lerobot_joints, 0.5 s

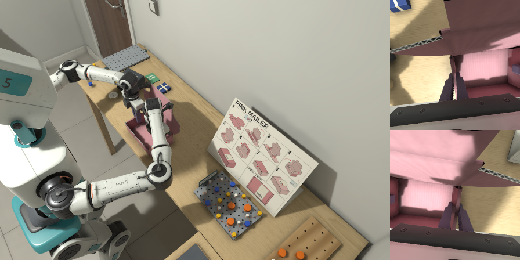R joints 89 26 -84 89 -92 97 -116, 494 -110 40, 1 -3 -100, -2 -100 3, 18. L joints 88 22 -83 86 -92 97 -118, 497 85 40, 0 1 -100, -2 -100 -1, 8. Torso joints 299. Base. Camera 123 -796 1125, 40 47 -79, 76 -65 0
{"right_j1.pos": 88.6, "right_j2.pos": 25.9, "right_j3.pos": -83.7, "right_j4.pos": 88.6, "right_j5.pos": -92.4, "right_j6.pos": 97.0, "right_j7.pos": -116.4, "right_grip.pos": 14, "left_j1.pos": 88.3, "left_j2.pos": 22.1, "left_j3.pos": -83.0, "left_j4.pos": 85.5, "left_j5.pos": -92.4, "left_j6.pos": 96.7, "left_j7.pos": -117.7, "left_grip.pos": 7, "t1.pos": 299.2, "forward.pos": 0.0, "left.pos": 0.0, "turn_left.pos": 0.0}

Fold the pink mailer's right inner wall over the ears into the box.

{"right_j1.pos": 88.9, "right_j2.pos": 26.3, "right_j3.pos": -83.5, "right_j4.pos": 88.4, "right_j5.pos": -91.8, "right_j6.pos": 97.8, "right_j7.pos": -116.8, "right_grip.pos": 7, "left_j1.pos": 88.4, "left_j2.pos": 21.7, "left_j3.pos": -83.2, "left_j4.pos": 85.4, "left_j5.pos": -92.5, "left_j6.pos": 96.7, "left_j7.pos": -117.5, "left_grip.pos": 4, "t1.pos": 299.2, "forward.pos": 0.0, "left.pos": -0.1, "turn_left.pos": 0.0}
